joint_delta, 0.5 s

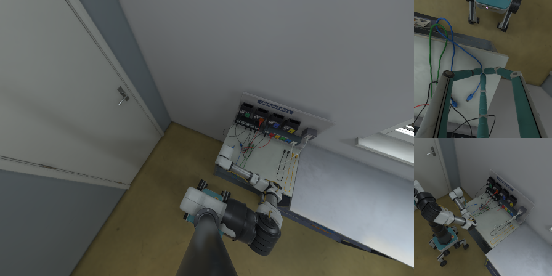R joints 38 22 -79 122 35 -106 15, 380 21 822, 12 -3 -99, 31 95 1, 3, tips 0 -8 200, 7 4 199, -7 4 199. Torso joints 440. Base. Camera 35 20 1943, 38 18 -91, 41 -91 0

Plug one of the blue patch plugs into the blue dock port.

R561510400463326532503499t500500500i500500500m500500500 B500500500
